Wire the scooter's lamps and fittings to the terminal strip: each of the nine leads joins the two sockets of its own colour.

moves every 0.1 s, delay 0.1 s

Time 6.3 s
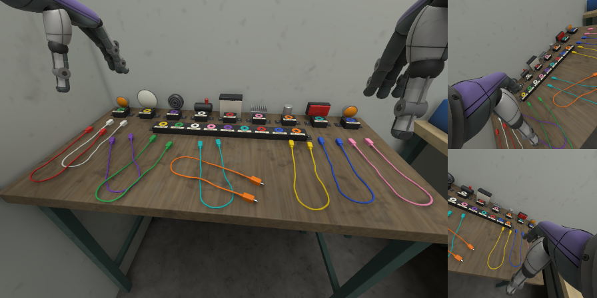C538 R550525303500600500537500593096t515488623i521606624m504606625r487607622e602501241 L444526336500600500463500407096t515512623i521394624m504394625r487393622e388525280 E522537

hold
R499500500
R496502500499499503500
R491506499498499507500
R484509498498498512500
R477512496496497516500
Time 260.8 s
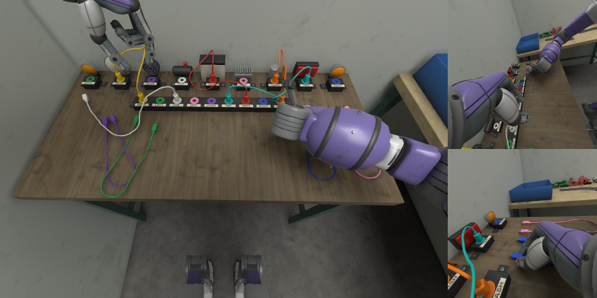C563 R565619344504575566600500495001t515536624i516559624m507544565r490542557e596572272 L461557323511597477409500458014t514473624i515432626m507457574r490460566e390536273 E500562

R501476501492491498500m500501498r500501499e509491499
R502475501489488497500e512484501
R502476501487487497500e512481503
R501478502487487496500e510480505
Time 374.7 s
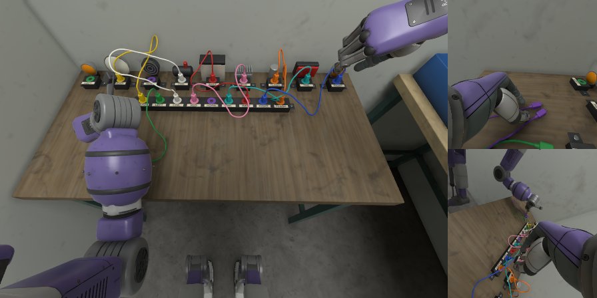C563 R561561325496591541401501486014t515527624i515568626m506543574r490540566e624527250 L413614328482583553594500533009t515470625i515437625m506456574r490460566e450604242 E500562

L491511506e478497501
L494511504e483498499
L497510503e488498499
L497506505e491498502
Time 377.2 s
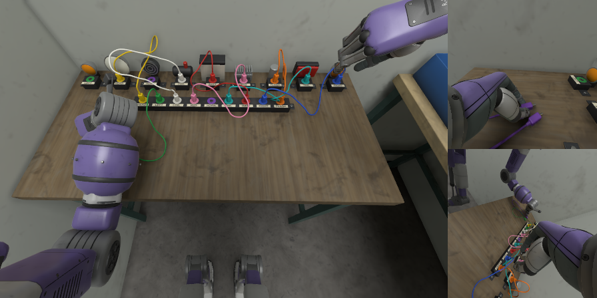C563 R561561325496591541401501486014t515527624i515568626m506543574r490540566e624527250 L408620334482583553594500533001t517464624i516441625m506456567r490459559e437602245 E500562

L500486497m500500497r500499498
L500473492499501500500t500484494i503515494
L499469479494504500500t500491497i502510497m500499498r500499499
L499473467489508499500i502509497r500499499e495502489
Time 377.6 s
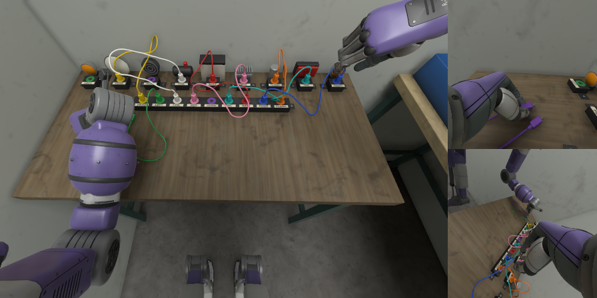C563 R561561325496591541401501486014t515527624i515568626m506543574r490540566e624527250 L408614333482583552594500533001t516464624i516441625m507456564r490458556e437602246 E500562

L501479463486510499500i501509497e496502487
L504484466484511500500t500489496i501511496e499502491
L510490472483511501500t501487496i502513496e509503496
L517493477483512501500t501485495i502515495e528505500
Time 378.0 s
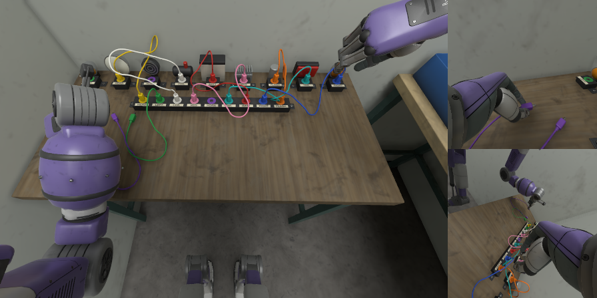C563 R561561325495591541401501486014t515527624i515568626m506543574r490540566e624527250 L409605318489592538598504519002t516465624i516441625m507455563r490457555e435602241 E500562

L521495482483511502500t502483494i503517494e541505503
L524497484483511503500t502481493i503518492e543503504
L524498487484511504500e537502503
L523498488484512504500t501487496i502512496e531501501
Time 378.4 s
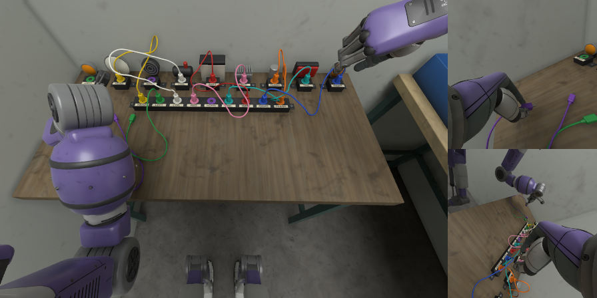C563 R561562325496591541401501486014t515527624i515568626m506543574r490540566e624527250 L417603308491598516600509501002t516464624i516441625m507455563r490457555e449604242 E500562

L522499488484512505500t501492498i501507498e526499498
L521499489485511506500e522499496
L521499489485511506500e518499494
L520500489486511507500e514500492
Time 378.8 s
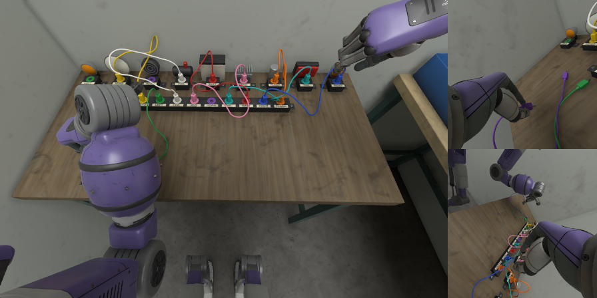C563 R561561325496591541401501486014t515527624i515568626m506543574r490540566e624527250 L426602302484599496597515481002t516465624i516440625m507455563r490457555e461604241 E500562

L521500488486512508500e512500489
L521500489486512508500e510500489
L521499491487511508500e507499490
L523501493488512509500e506500490
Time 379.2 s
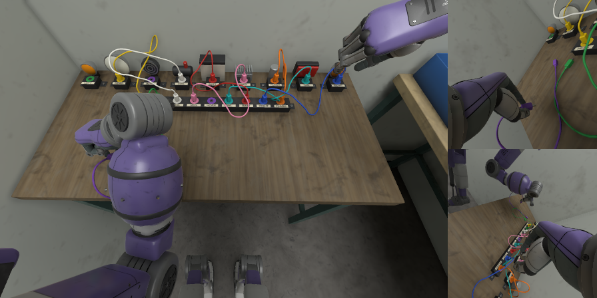C563 R561561325496591541401501486014t515527624i515568626m506543574r490540566e624527250 L435601297471593479590519461002t516465624i516440625m507455563r490457555e466604237 E500562

L524501496488512510500
L525501498489512510500
L525501501490512510500t501491497i501509497
L525501503490513511500i501508497
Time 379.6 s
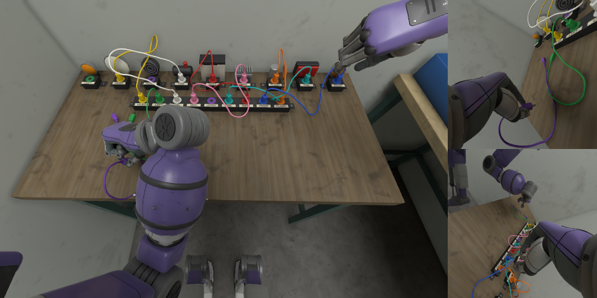C563 R561561325496591541401501486014t515527624i515568626m506543574r490540566e624527250 L444601295454583470579523443002t516465624i516440625m507455563r490457555e469604233 E500562

L525501503491513511500e497500499
L525502502492513511500t501492498e495501500
L524502502494513511500e495501500
L525502502494514512500e494501500
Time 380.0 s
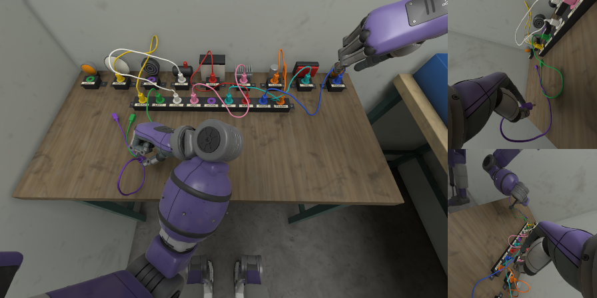C563 R561561325496591541401501486014t515527624i515568626m506543574r490540566e624527250 L454601296435570471561526426002t516465624i516440625m507455563r490457555e468604233 E500562

L525502502495515512500e493501501
L525502501495515511500e492501502
L524502501496515510500e491501503
L524502501497516510500i501508498e490501505
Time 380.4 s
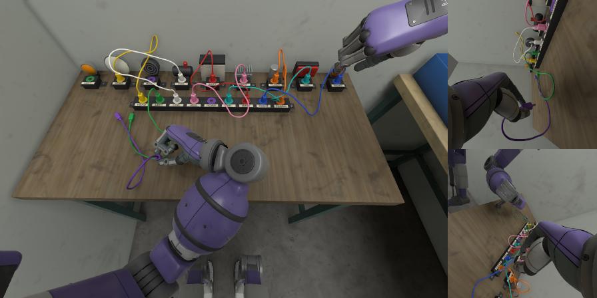C563 R561561325496591541401501486014t515527624i515568626m506543574r490540566e624527250 L465601297418555482539529412002t516465624i516440625m507455563r490457555e465605233 E500562

L524502502498516510500e490501506
L523501504499517510500e493501503
L519501508499517509500e495501496
L516501512499518508500e496501491
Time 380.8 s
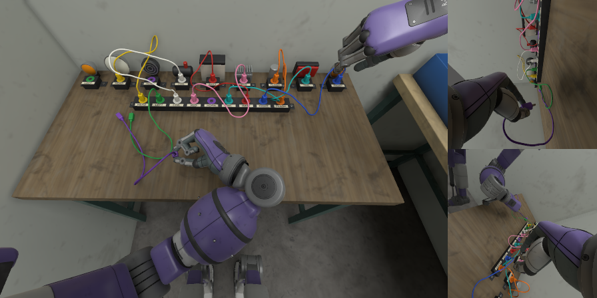C563 R561561325496591541401501486014t515527624i515568626m506543574r490540566e624527250 L475601299409541501512530405002t516465624i516440625m507455563r490457555e462605235 E500562

L512501515499518506500e490501494
L509501517499519506500t501490497i502510497
L507500518499519505500t501488496i502512496
L506500518499519504500t501490497i502510497e473500510
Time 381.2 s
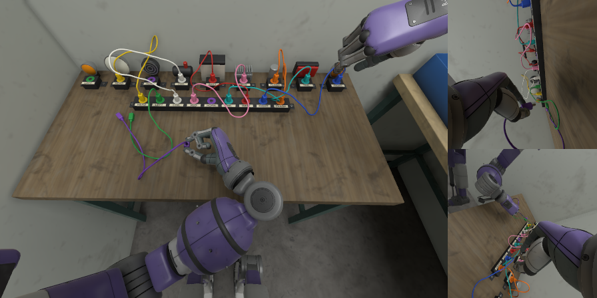C563 R561561325496591541401501486014t515527624i515568626m506543574r490540566e624527250 L480602306408531526483528405002t516465624i516440625m507455563r490457555e457605233 E500562

L505500517499519503500t500492497i501508497e470498513
L505499517498520502500t500491497i501509497
L505499517497520501500t500492497i501508497
L505499517497520501500t500492498e475497503
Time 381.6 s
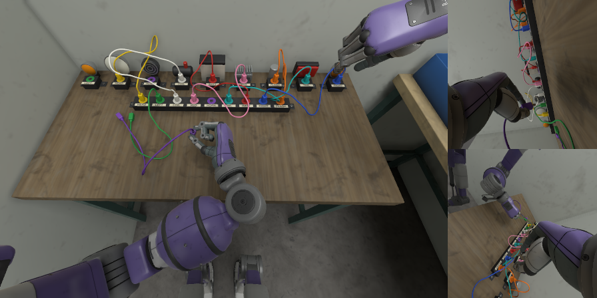C563 R561561325496591541401501486014t515527624i515568626m506543574r490540566e624527250 L483601314418528550456524414002t516465624i516441625m507455563r490457555e446605237 E500562

L505499518496519501500e475495505
L505499518495519500500e473493510
L504498518494519500500t500489497i501510497
L504499518493518500500t500491498i501508498
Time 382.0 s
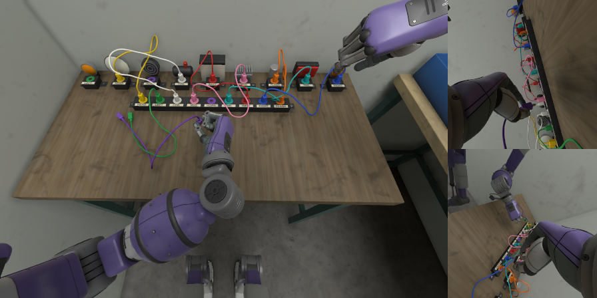C563 R561561325495591541401501486014t515527624i515568626m506543574r490540566e624527250 L486601323435530570433519429003t516465624i516441625m507455563r490457555e435603240 E500562

L504499519492518500500t501489497i502510497
L504499520491518500500t500491497i501509497
L503498521490517500500t501489496i502511496
L503498522490517500500t501487495i502513495
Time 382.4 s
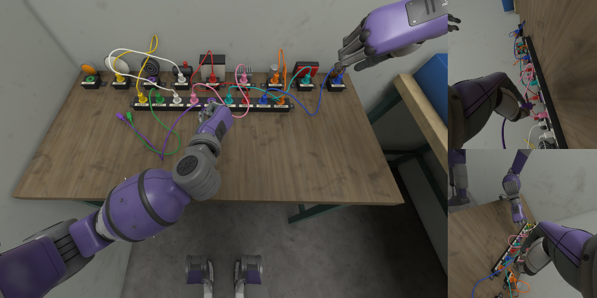C563 R561561325496591541401501486014t515527624i515568626m506543574r490540566e624527250 L489601331455539580416511447002t516465625i516440625m507455563r490457555e424597248 E500562

L502499524489516501500t501485495i503515495
L501499525489515502500t501483494i503517494e479471535
L501500522490512501500t501481493i503518493
L500501519492509501500
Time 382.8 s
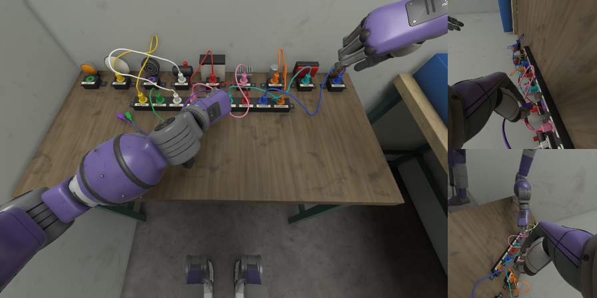C563 R561561325496591541401501486014t515527624i515568626m506543574r490540566e624527250 L490600341473550582406503467002t517464624i517441625m507455563r490457555e416587261 E500562

L501503517t501484495i502515494
L501505516498502500500t501487496i502514495
L502508514t499491498i501508498
L502509513t499491497
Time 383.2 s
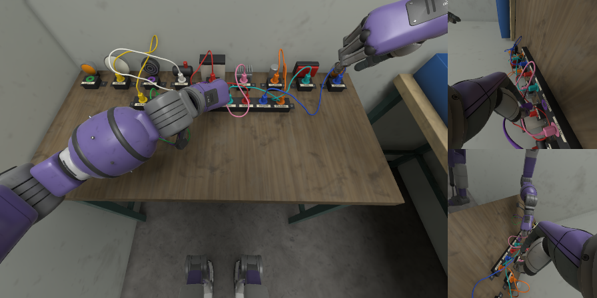C563 R561561325496591541401501486014t515527624i515568626m506543574r490540566e624527250 L491602349479556580403500474002t517465624i516441625m507455563r490457555e414582268 E500562

L501511511
L500511509t500490497
L500507505
hold
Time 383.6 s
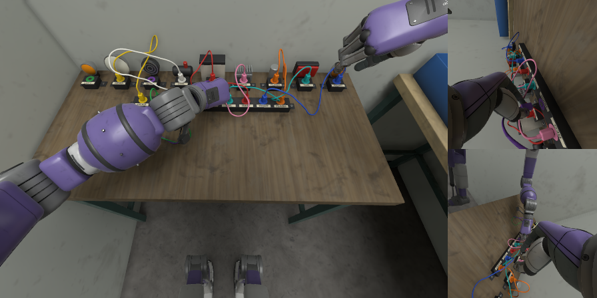C563 R561561325496591541401501486014t515527624i515568626m506543574r490540566e624527250 L491606354479556580403500475002t516464624i516440626m507455563r490457555e416582270 E500562

hold
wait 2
L499503499498500498500
L498506498497500496500
L498507498
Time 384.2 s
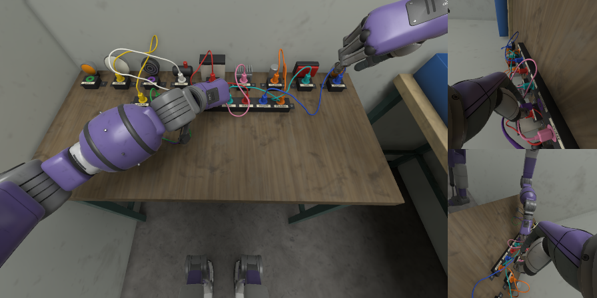C563 R561561325496591541401501486014t515527624i515568626m506543574r490540566e624527250 L491607354480557579403501475002t516464624i516440626m507455563r490457555e416582270 E500562

L499506499499500498500
L499505500499500497500
L498504501498500495500
L498504500
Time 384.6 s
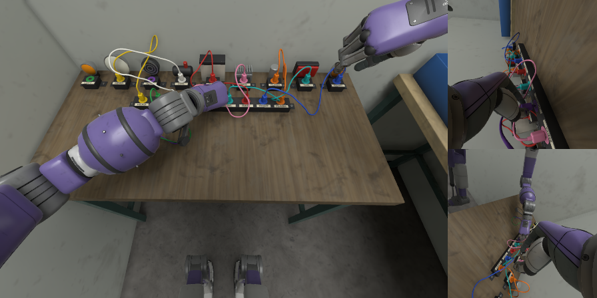C563 R561561325496591541401501486014t515527624i515568626m506543574r490540566e624527250 L491609353482560578403505475002t515464624i516440626m507455563r490457555e415583268 E500562

Lt502489496i502512496
Lt502487495i502514495
Lt502485495i503516494
Lt502483494i503518493
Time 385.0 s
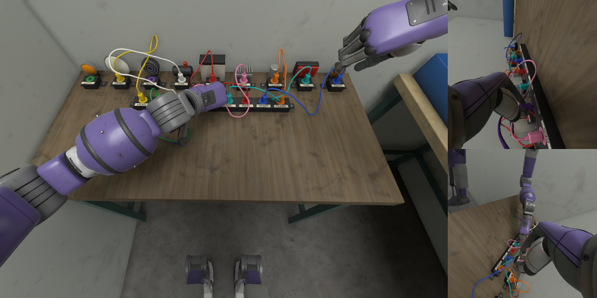C563 R561561325496591541401501486014t515527624i515568626m506543574r490540566e624527250 L490610353485561578404508475001t514464624i516440626m507455563r490457555e415583268 E500562

Lt502481493i503519492
Lt503480493i504520492
hold
Lt503476490i504524490r500500501
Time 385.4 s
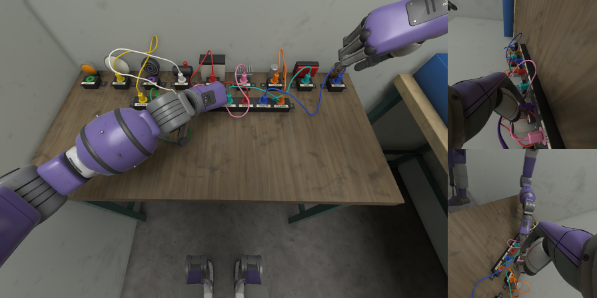C563 R561561325496591541401501486014t515527624i515568626m506543574r490540566e624527250 L490610353485561578404508475001t514463624i516440625m507455563r490457555e415583267 E500562

L499504501499500499500t505466482i505535481
L498506501498500497500t505464481i504536480
L496507501498500497500i505537479
L496507501498500497500
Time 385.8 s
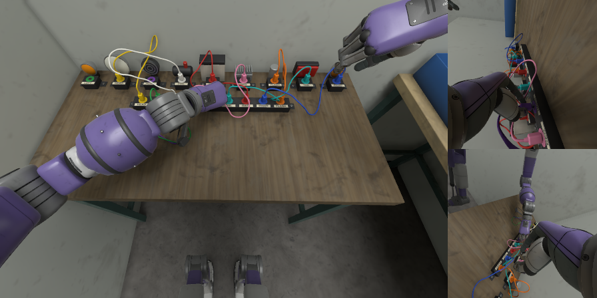C563 R561561325496591541401501486014t515527624i515568626m506543574r490540566e624527250 L491610353487562577404510475000t512462623i517440625m507455563r490457556e414583267 E500562

L496509501498500497500
L496509500498499497500
L495510500497499497500
L495511501497500497500
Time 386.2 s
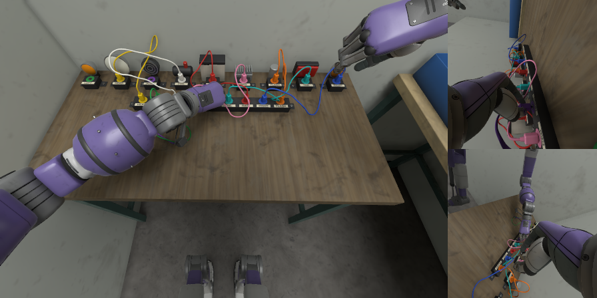C562 R561561325496591541401501486014t515527624i515568626m506543574r490540566e624527250 L490611354490564576404515475000t511461623i516440625m507455563r490457556e413583266 E500562

L494513501497500498500
L493514500497499498500
L492514500497499498500
L492514501497499498500
